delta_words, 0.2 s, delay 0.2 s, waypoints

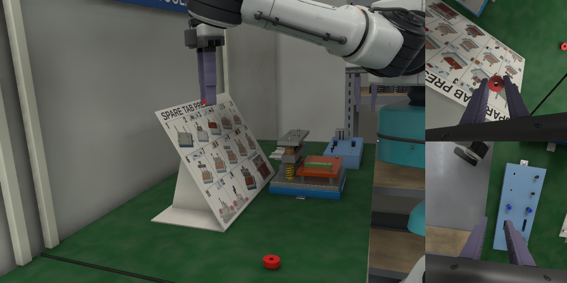R 506 194 1252, 0 100 0, -91 0 41, 34. L -16 91 872, -1 100 -1, 31 0 -95, 29. Base. Camera 370, -1 22 98, 100 6 0

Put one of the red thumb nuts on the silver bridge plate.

R right 0 tipaway 0 L right 82 down 30 away 70 ccw 6 tipright 1 close 28 B500500500
